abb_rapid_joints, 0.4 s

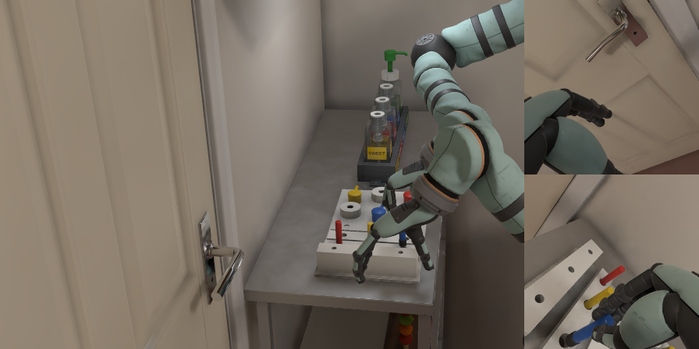R joints 65 28 -81 109 68 -121 150, 424 -28 91, 5 -1 -100, 97 -25 6, 2, tips 12 31 104, 21 44 106, 5 47 105. L joints 27 27 2 114 65 -126 64, 491 293 190, 0 0 -100, -100 -9 0, 81, tips 13 10 103, 18 -89 104, 3 -89 105. Torso joints 340. Base. Camera 649 1265 828, 2 -90 -44, -100 2 -7
T_ROB_R: MoveAbsJ [65.4,27.8,-80.8,109.3,68.2,-121.3,150.2], vmax, fine, tool0;
T_ROB_R: g_MoveTo 2.3;
T_ROB_R: Set_thumb [11.7,30.7,104.1];
T_ROB_R: Set_index [21.1,44.4,105.8];
T_ROB_R: Set_middle [4.9,46.8,105.2];
T_ROB_L: MoveAbsJ [27.2,27.2,1.6,114.5,65.3,-126.4,64.2], vmax, fine, tool0;
T_ROB_L: g_MoveTo 80.6;
T_ROB_L: Set_thumb [12.8,10.3,103.3];
T_ROB_L: Set_index [17.8,-89.0,104.3];
T_ROB_L: Set_middle [3.4,-89.5,105.3];
Set_torso [340.4];
Set_base [0.0,0.0,0.0];

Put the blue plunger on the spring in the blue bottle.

T_ROB_R: MoveAbsJ [65.8,43.0,-78.7,123.3,71.5,-120.7,148.8], vmax, fine, tool0;
T_ROB_R: g_MoveTo 0.0;
T_ROB_R: Set_thumb [14.3,45.3,98.6];
T_ROB_R: Set_index [18.5,36.9,102.9];
T_ROB_R: Set_middle [4.7,39.8,102.0];
T_ROB_L: MoveAbsJ [27.3,27.2,1.7,114.6,65.5,-126.7,64.4], vmax, fine, tool0;
Set_torso [339.6];
